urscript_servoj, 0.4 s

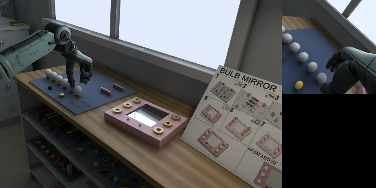R joints -10 -6 115 3 -73 -5, 520 105 83, -1 0 -100, 97 25 -1, 47, tips 19 23 149, 31 90 150, 8 89 150, -13 48 79. Torso joints 671. Base. Camera -21 -716 498, 69 58 -43, 67 -74 9
servoj([-0.1686, -0.0981, 2.0037, 0.0543, -1.2675, -0.0843])
rq_move(150)
set_thumb([0.019, 0.023, 0.149])
set_index([0.031, 0.090, 0.150])
set_middle([0.008, 0.089, 0.150])
set_ring([-0.013, 0.048, 0.079])
set_torso([0.671])
set_base([0.000, 0.000, 0.0000])

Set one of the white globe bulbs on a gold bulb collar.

servoj([-0.1861, -0.1106, 1.9140, 0.0460, -1.1621, -0.0730])
rq_move(149)
set_thumb([0.019, 0.022, 0.149])
set_index([0.030, 0.090, 0.150])
set_middle([0.008, 0.090, 0.150])
set_base([0.000, 0.000, 0.0001])
